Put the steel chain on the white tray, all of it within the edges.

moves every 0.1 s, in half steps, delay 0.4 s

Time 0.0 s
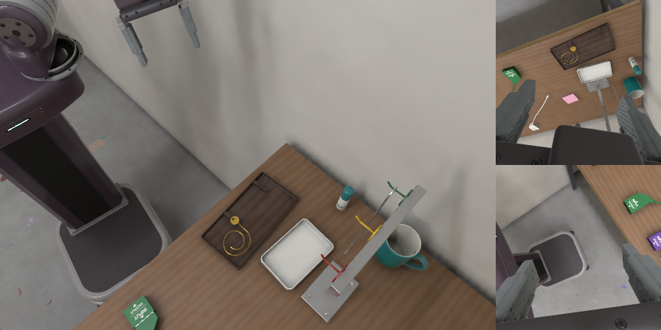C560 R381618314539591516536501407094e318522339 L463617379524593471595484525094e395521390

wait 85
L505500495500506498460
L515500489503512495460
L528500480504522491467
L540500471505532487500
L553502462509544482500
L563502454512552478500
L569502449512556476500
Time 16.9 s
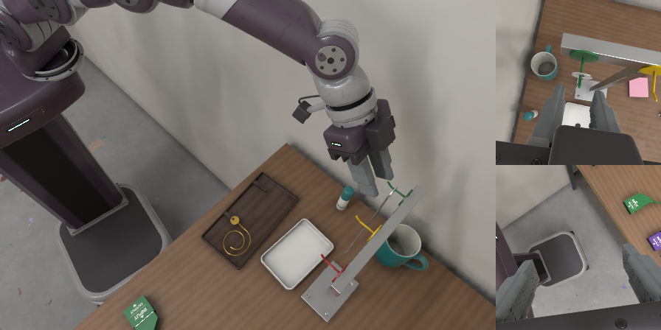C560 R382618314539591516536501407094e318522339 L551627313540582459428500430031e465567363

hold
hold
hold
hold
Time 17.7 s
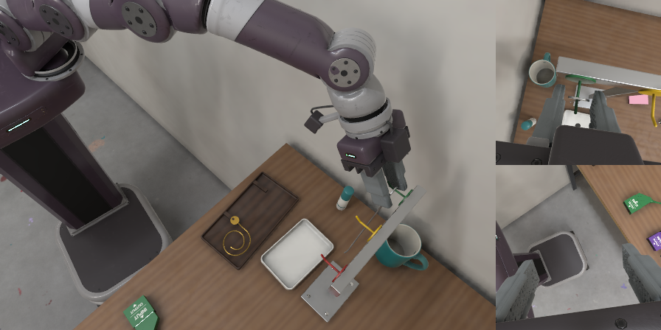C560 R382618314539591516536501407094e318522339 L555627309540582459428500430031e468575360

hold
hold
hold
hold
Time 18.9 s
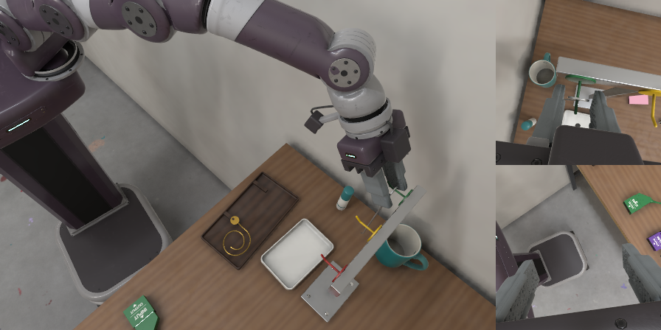C560 R382618314539591516536501407094e318522339 L555627309540582459428500430031e468575360

hold
hold
hold
hold
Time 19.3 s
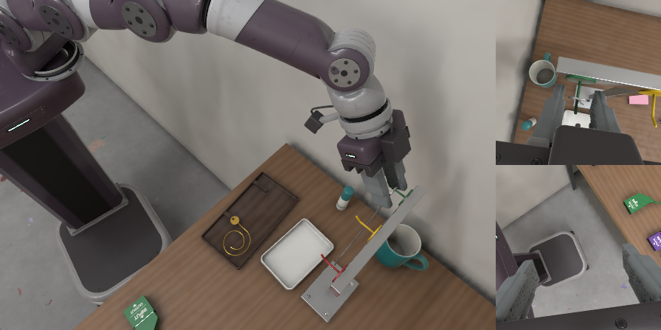C560 R382618314539591516536501407094e318522339 L555627309540582459428500430031e468575360

hold
hold
hold
L496496501500500500497
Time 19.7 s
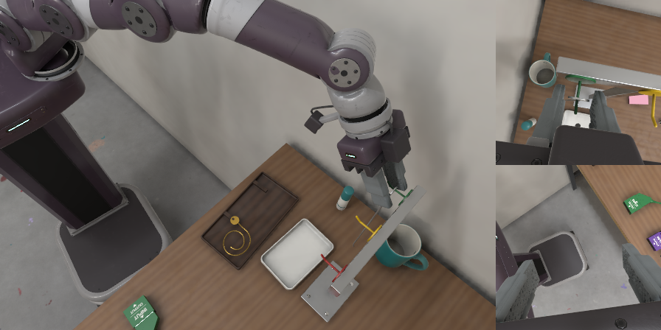C560 R382618314539591516536501407094e318522339 L555627309540582459428500430031e468575360

L496496501500500500496
hold
L496498501500500500497
hold
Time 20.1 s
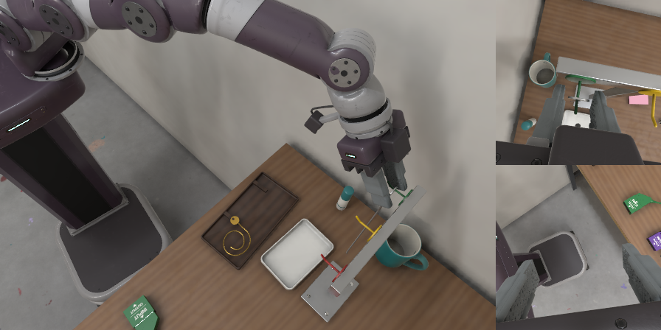C560 R382618314539591516536501407094e318522339 L555627309540582459428500430031e468575360

L498498501500500500497
hold
hold
L496496501
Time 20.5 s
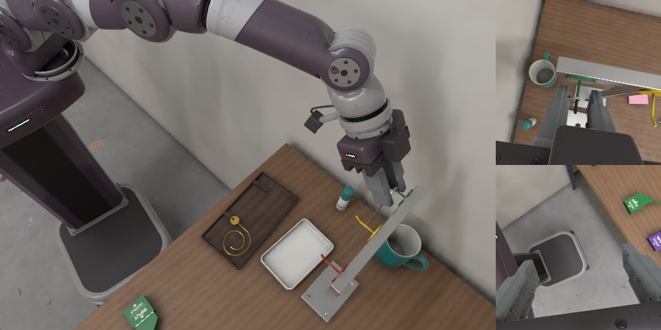C560 R382618314539591516536501407094e318522339 L555627309540582459428500430024e468575360

L496494501
L493494502
L493494504
L490494506
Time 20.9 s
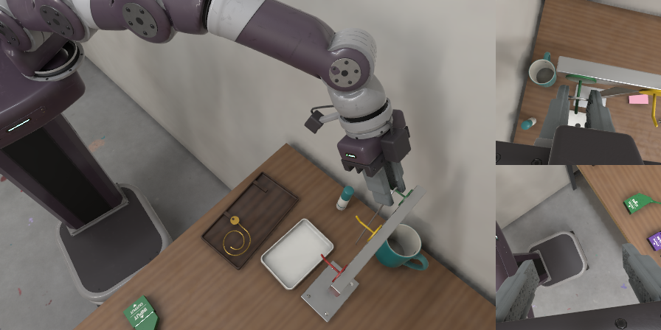C560 R382618314539591516536501407094e318522339 L555627309540582459428500430022e468576360

L490492508
L487490511
L487486511
L484486513
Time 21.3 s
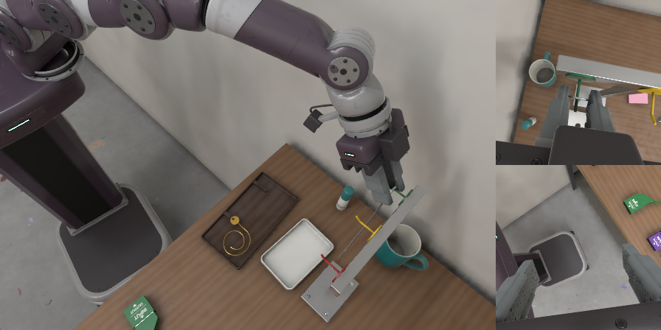C560 R382618314539591516536501407094e318522339 L554627310540582459428500430022e468574361

L486488513
L484492513
L483496510502498500500
L479498509
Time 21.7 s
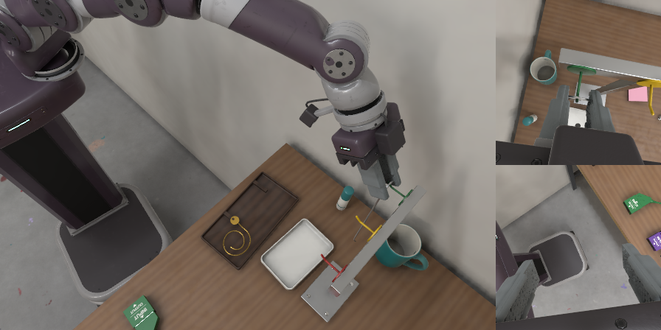C560 R382618314539591516536501407094e318522339 L553626311540582459429500430022e466569362

L471502507503496503500
L465506508505494505500
L461510507505494505500
L461512507505494505500
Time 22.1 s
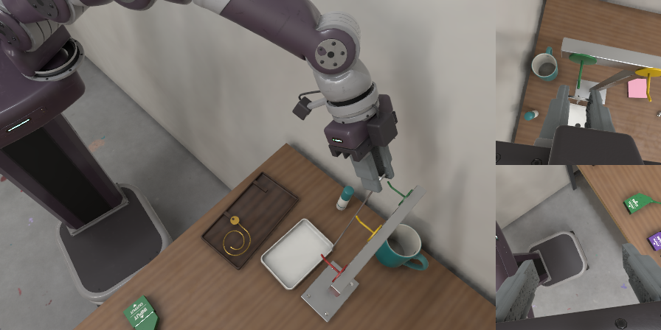C560 R382618314539591516536501407094e318522339 L550624314540582460429500430022e464564363

L462516505504494507500
L462518503504492507500
L462522503507492506500
L464520503507494506500
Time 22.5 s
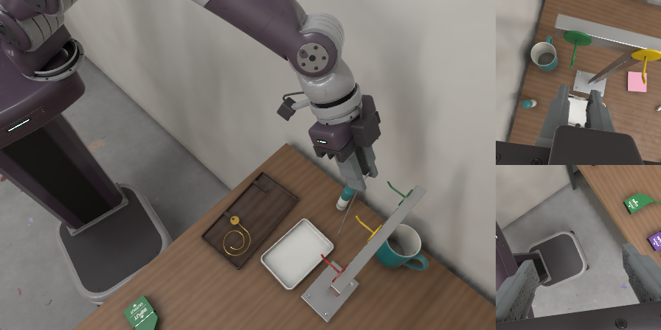C560 R382618314539591516536501407094e318522339 L544626315540584463431500427022e460558363

L470514503505496505500
L478510505503496503500
L487506503
L494502500
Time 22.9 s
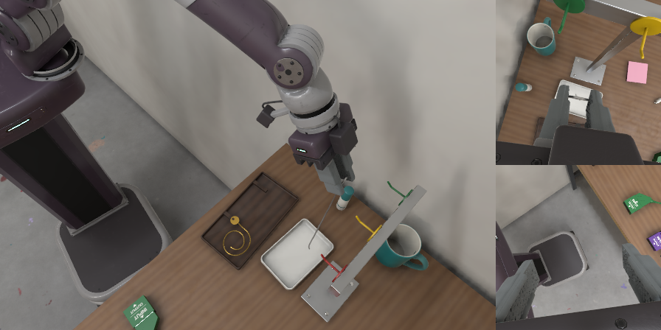C560 R382618314539591516536501407094e318522339 L536631316537587469436500423022e456555362

L496498499500500502500
hold
hold
L497498503
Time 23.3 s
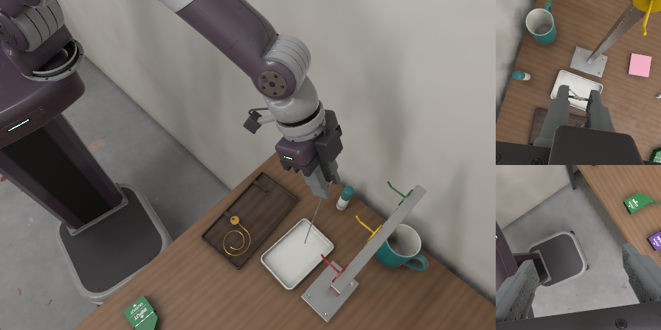C560 R382618314539591516536501407094e318522339 L531634316536589472438500422022e455553361

hold
hold
hold
hold
